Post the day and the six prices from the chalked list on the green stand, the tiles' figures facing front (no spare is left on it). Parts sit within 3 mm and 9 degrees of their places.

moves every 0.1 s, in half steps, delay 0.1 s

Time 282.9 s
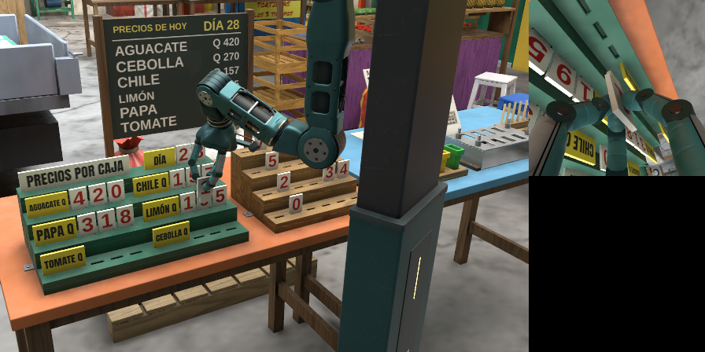C523 R463639551473595486455475414002t500493651i512507652m494503651e529602525

R407520445494500499500
R407518445
R407518445496500498500
R407518443496500498500
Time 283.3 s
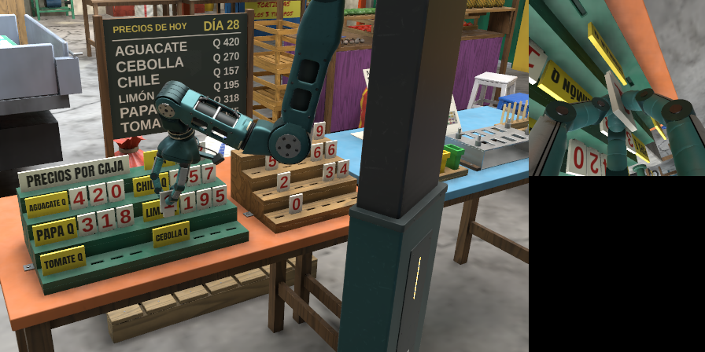C523 R443643539475595484454473415002t500493651i512507652m494503651e513601527

R409518444496500498500
R409518444496500498500
R410520447496500500500
R414526448496500500500
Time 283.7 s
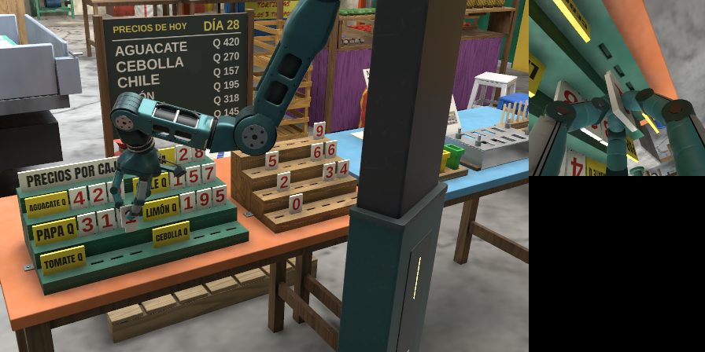C523 R423648527477596482453473416002t500493651i512507652m494503651e494595524

R435536460496500498500
R457542473
R479540488
R495530497
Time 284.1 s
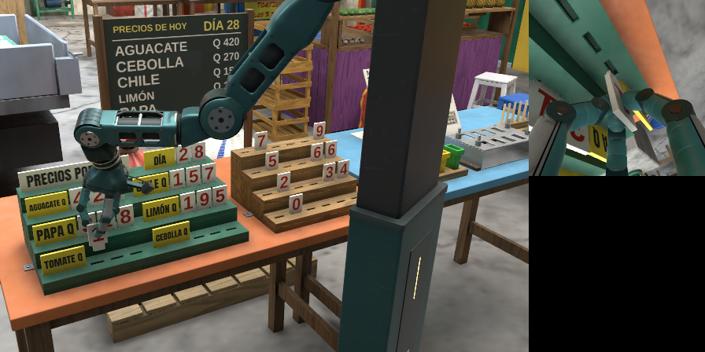C523 R408655518478595479453471417002t500493651i512507652m494503651e478585521

R502516501
hold
R502500501
hold
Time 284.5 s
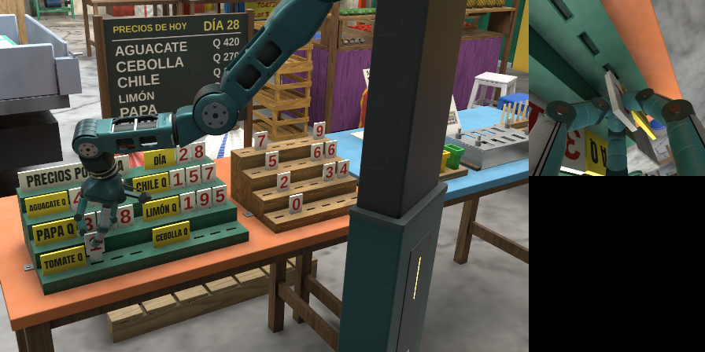C523 R407659518477595479453471417002t500493651i512507652m494503651e476584521

hold
R500508500500496500500
R502516501502494501500
R502520501
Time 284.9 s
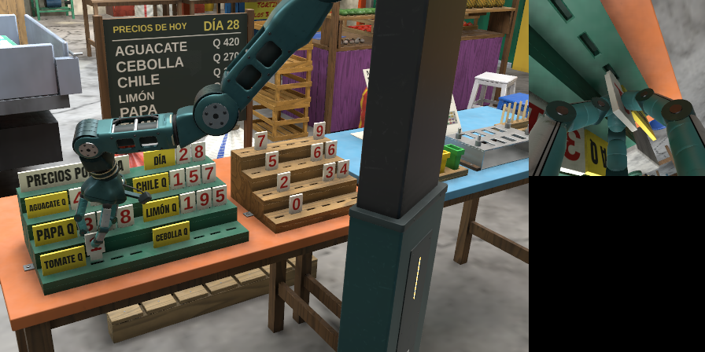C523 R407660518478595479454471416002t500493651i512507652m494503651e476584521

R500520500
R500518500
R500514500
R500508500
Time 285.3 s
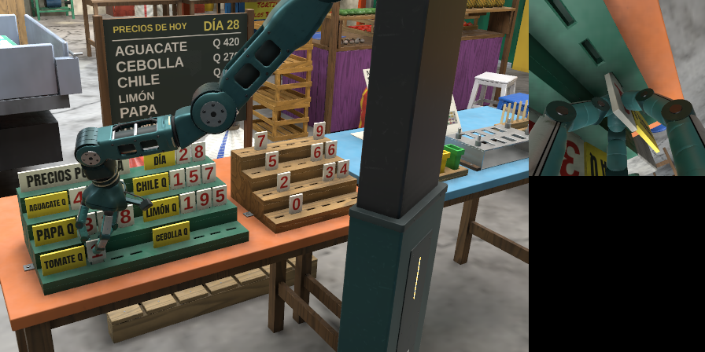C523 R408664518478595480456471415002t500493651i512507652m494503651e475583520

R500502500
hold
hold
R500500500t500510494i481489488m515491489
Rt500500497i491495494m504498495
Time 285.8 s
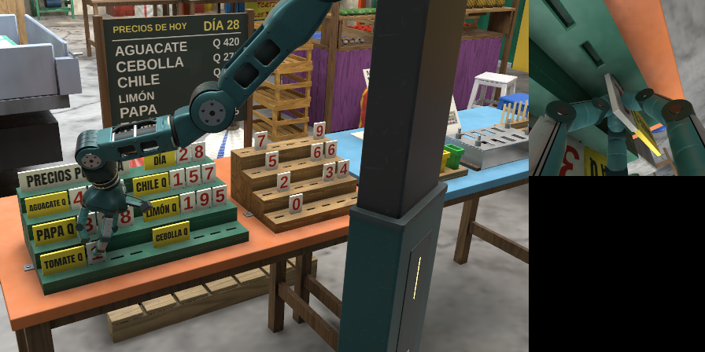C523 R407665518478595480456471415002t500493651i512507652m494503651e474582520

R500498500t500489501i503502499m492505500
R500494500t500486502i507504500m487507502
R500486500t500486503i508504501m486508503
R502476501t500493501m492505502
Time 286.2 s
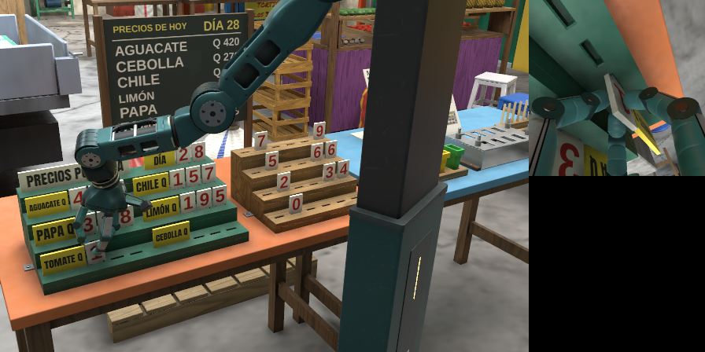C523 R407664518478595480456471415020t500481652i516509652m485508652e475583520

R505464504t500499500i502501500m497501500
R515456511
R537462529
R562476547
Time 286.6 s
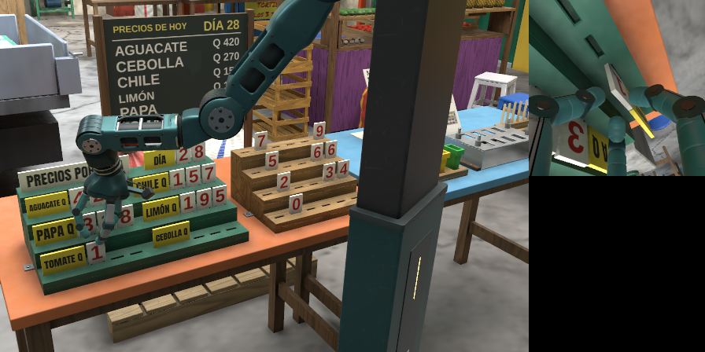C523 R410656519477595480456471415028t500478653i519511652m480511652e479586521

R579486557
R586488562501500498500
R588488566
R588490566504500497500
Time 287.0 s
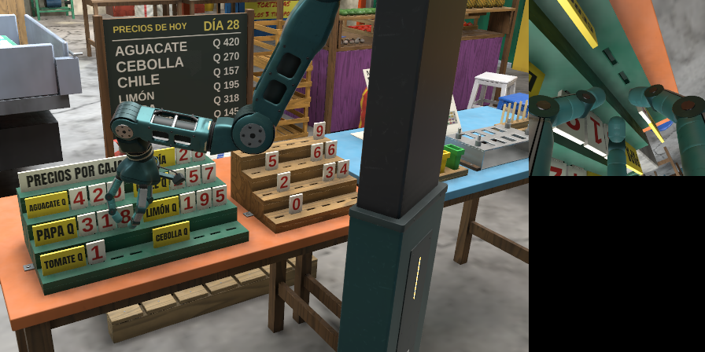C523 R427653532478595480455472415028t500478652i519511652m481511652e495595526

R587490565
R587490565504500497500
R588490566504500497500
R588488566504500497500
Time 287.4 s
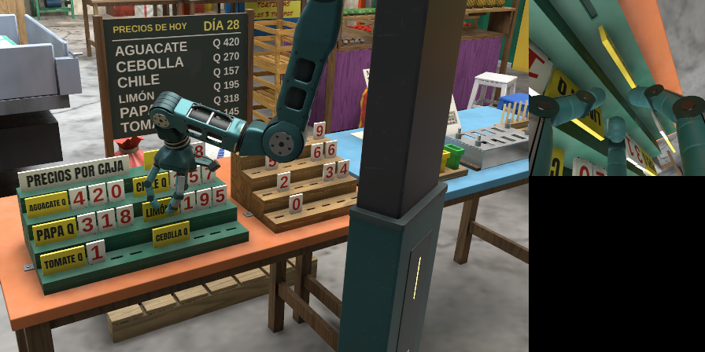C523 R446650546479596482455474415028t500478652i519511652m481511652e512600528

R587488563504500495500
R586490562504500495500
R585490564504500495500
R587488565504500495500
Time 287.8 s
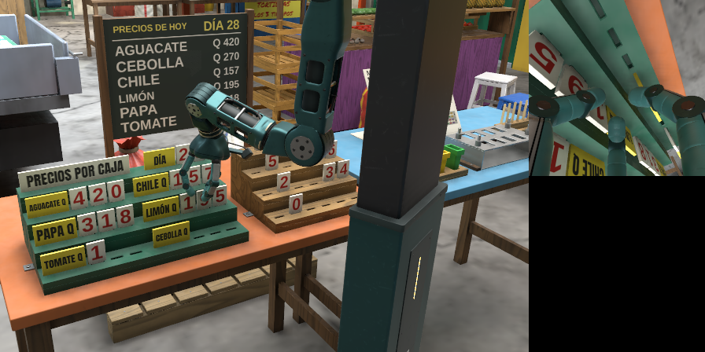C523 R465648559481597484455477414028t500478652i519511652m481511652e525602527

R587488565504500495500
R587490563506502496500
R587490565506502496500
R587488565504500495500
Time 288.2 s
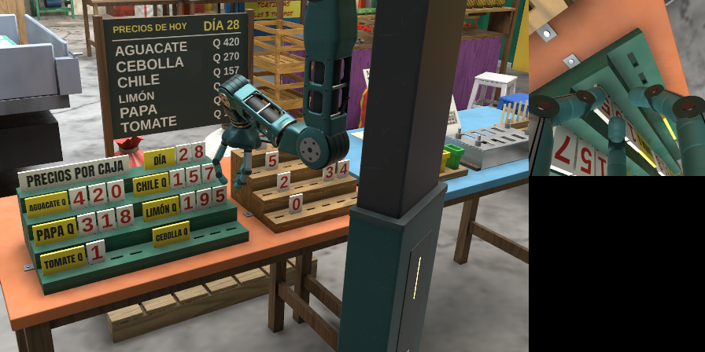C523 R484645573483598487454480414028t500478652i519511652m481511652e532602523

R585488564505500494500
R584488566507500494500
R586490567506500496500
R587490568504500495500
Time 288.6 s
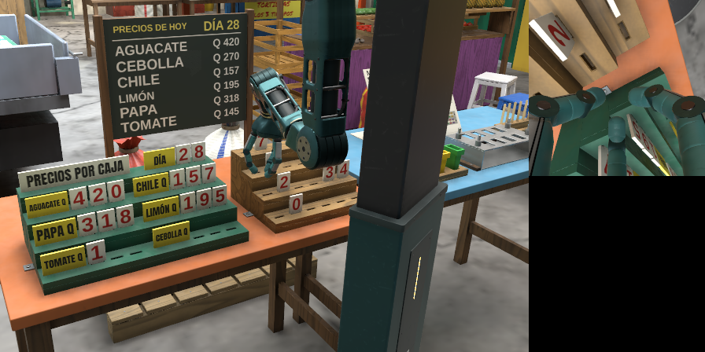C523 R503642587486598490453484413028t500478652i519511652m481511652e531602521

R586488567504500495500
R586488567504500495500
R586488567504500495500
R587488568
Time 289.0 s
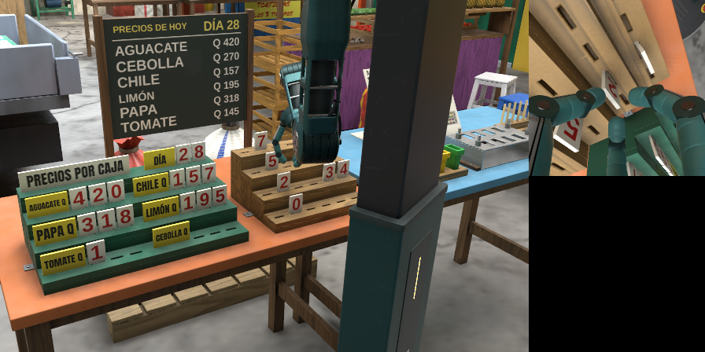C523 R522640601488599492453487413028t500478652i519511652m481511652e529602527

R588488566504500497500
R588490566504500497500
R587494565504500497500
R585500564
